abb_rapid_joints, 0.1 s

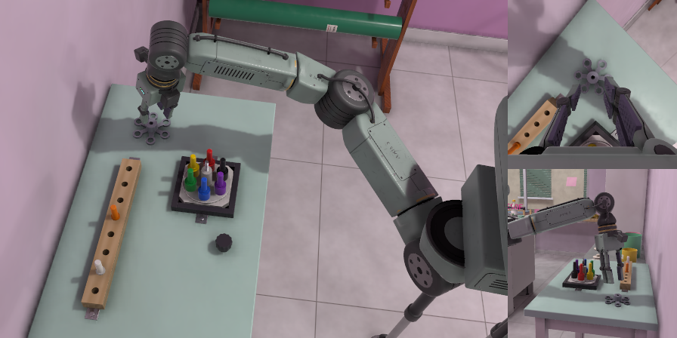R joints 54 105 -77 66 88 -98 -125, 848 -242 82, 21 -14 -97, -68 -74 -4, 40. Torso joints 544. Base. Camera 558 535 1054, 4 -57 -82, -98 -17 7
MoveAbsJ [54.1,105.2,-77.0,65.7,87.8,-97.6,-124.8], vmax, fine, tool0;
g_MoveTo 39.9;
Set_torso [543.6];
Set_base [0.0,0.0,0.0];

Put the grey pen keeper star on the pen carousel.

MoveAbsJ [48.1,105.0,-79.4,54.2,87.2,-100.3,-126.4], vmax, fine, tool0;
Set_base [-0.1,-0.1,0.0];
